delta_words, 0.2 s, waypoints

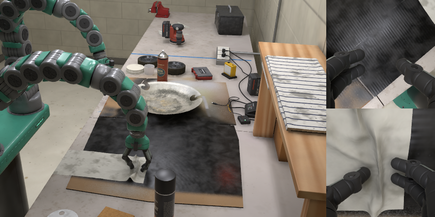R -79 909 1270, 0 100 0, 99 0 -11, 27, tips 0 -22 145, 12 22 147, -12 21 147. L -222 735 1611, 29 91 -30, -73 0 -69, 41, tips 0 30 145, 12 -29 146, -12 -29 146. Camera 930, 1 45 89, 100 -3 0

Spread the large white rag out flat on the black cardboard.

R right 4 near 1 open 3t500498500i500501500m500501500 L open 1t500500500i500500500m500499500
